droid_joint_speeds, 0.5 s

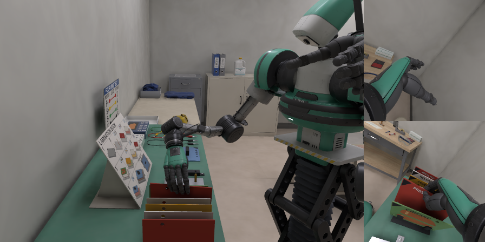R joints 22 22 -16 92 67 -79 -39, 470 -100 147, -10 25 -96, 48 86 17, 0, tips 21 65 110, 21 75 127, 4 72 126, -13 72 121, -28 80 109. L joints 40 24 11 128 1 -92 87, 507 376 585, 93 -21 -29, -25 -97 -8, 96, tips 15 12 123, 21 -106 124, 4 -106 125, -13 -107 122, -28 -104 102. Torso joints 423. Base. Camera 912 711 623, -45 -85 -26, -89 46 2

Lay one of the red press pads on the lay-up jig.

[-0.11, 0.00, 0.16, 0.13, 0.17, 0.07, -0.05, 1.00, 0.000, 0.000, 0.000, 0.000, 0.000, 0.000, 0.000, 0.011, 0.003, 0.002, 0.003, 0.002, 0.000, 0.000, 0.000, 0.00, 0.00, 0.00, 0.00, 0.00, 0.00, 0.00, 0.00, 0.000, 0.000, 0.000, 0.000, 0.000, 0.000, 0.000, 0.000, 0.000, 0.000, 0.000, 0.000, 0.000, 0.000, 0.000, 0.000, 0.000, 0.000, 0.000]
